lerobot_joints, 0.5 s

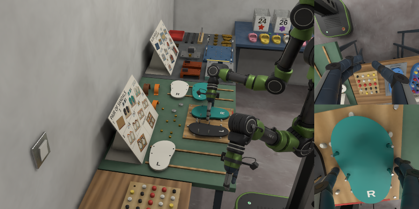R joints 19 3 88 39 -100 78, 464 -276 32, 1 0 -100, -6 -100 0, 126, tips 0 -73 145, 12 71 146, -12 72 146. L joints 33 -4 130 -25 -94 -147, 358 460 232, 0 0 -100, 25 97 0, 22, tips 0 20 146, 12 -19 146, -12 -19 146. Torso joints 718. Base. Camera 449 1327 1139, 17 -81 -56, -98 -20 0
{"right_j1.pos": 18.6, "right_j2.pos": 2.5, "right_j3.pos": 88.5, "right_j4.pos": 39.4, "right_j5.pos": -100.2, "right_j6.pos": 78.4, "right_grip.pos": 100, "right_thumb_x.pos": 0.0, "right_thumb_y.pos": -73.2, "right_thumb_z.pos": 144.9, "right_index_x.pos": 11.5, "right_index_y.pos": 71.3, "right_index_z.pos": 146.4, "right_middle_x.pos": -11.5, "right_middle_y.pos": 72.1, "right_middle_z.pos": 146.0, "left_j1.pos": 33.5, "left_j2.pos": -4.0, "left_j3.pos": 130.3, "left_j4.pos": -25.3, "left_j5.pos": -93.9, "left_j6.pos": -147.3, "left_grip.pos": 17, "left_thumb_x.pos": 0.0, "left_thumb_y.pos": 20.4, "left_thumb_z.pos": 145.8, "left_index_x.pos": 11.5, "left_index_y.pos": -18.5, "left_index_z.pos": 146.4, "left_middle_x.pos": -11.5, "left_middle_y.pos": -19.0, "left_middle_z.pos": 146.4, "t1.pos": 718.3, "forward.pos": 0.0, "left.pos": 0.0, "turn_left.pos": 0.0}

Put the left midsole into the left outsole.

{"right_j1.pos": 19.6, "right_j2.pos": 2.4, "right_j3.pos": 95.8, "right_j4.pos": 40.6, "right_j5.pos": -103.8, "right_j6.pos": 85.5, "right_grip.pos": 100, "right_thumb_x.pos": 0.0, "right_thumb_y.pos": -73.6, "right_thumb_z.pos": 145.0, "right_index_x.pos": 11.5, "right_index_y.pos": 71.3, "right_index_z.pos": 146.4, "right_middle_x.pos": -11.5, "right_middle_y.pos": 72.8, "right_middle_z.pos": 146.2, "left_j1.pos": 33.5, "left_j2.pos": -4.0, "left_j3.pos": 130.3, "left_j4.pos": -25.3, "left_j5.pos": -93.9, "left_j6.pos": -147.3, "left_grip.pos": 17, "left_thumb_x.pos": 0.0, "left_thumb_y.pos": 20.6, "left_thumb_z.pos": 145.9, "left_index_x.pos": 11.5, "left_index_y.pos": -18.9, "left_index_z.pos": 146.5, "left_middle_x.pos": -11.5, "left_middle_y.pos": -18.7, "left_middle_z.pos": 146.5, "t1.pos": 718.3, "forward.pos": 0.0, "left.pos": 0.0, "turn_left.pos": 0.0}
